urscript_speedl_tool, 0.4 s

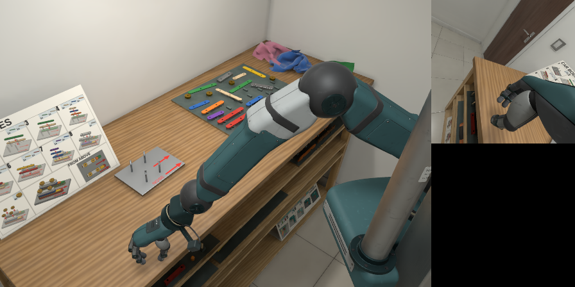R -134 834 555, 0 100 3, -100 0 -6, 28, tips 15 26 125, 24 68 125, 7 68 125. Base. Camera 924, 2 64 77, 100 -3 0

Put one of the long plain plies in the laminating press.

speedl(in_tool([0.000, 0.000, 0.000, 0.00, 0.00, 0.00]), a=5)
rq_move(181)
set_thumb([0.000, 0.000, 0.000])
set_index([0.000, 0.000, 0.000])
set_middle([0.000, 0.000, 0.000])
set_base([0.000, 0.000, -0.474])
